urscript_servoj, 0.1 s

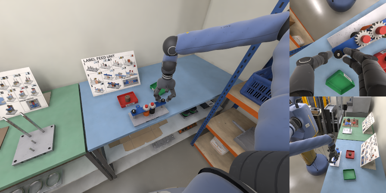R joints 113 55 -120 123 -74 5 92, 627 -332 106, 0 0 -100, 45 90 0, 32, tips 0 -28 177, 15 26 177, -15 27 178. Torso joints 704. Base. Camera 134 -33 674, 68 -22 -70, -32 -95 0
servoj([1.9732, 0.9569, -2.0892, 2.1421, -1.2942, 0.0902, 1.6008])
rq_move(202)
set_thumb([0.000, -0.028, 0.177])
set_index([0.015, 0.026, 0.177])
set_middle([-0.015, 0.027, 0.178])
set_torso([0.704])
set_base([0.000, 0.000, 0.0000])

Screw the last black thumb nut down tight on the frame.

servoj([1.9871, 0.9501, -2.1076, 2.1389, -1.2845, 0.0979, 1.1721])
rq_move(200)
set_thumb([0.000, -0.029, 0.177])
set_index([0.015, 0.027, 0.178])
set_base([0.000, 0.000, 0.0003])
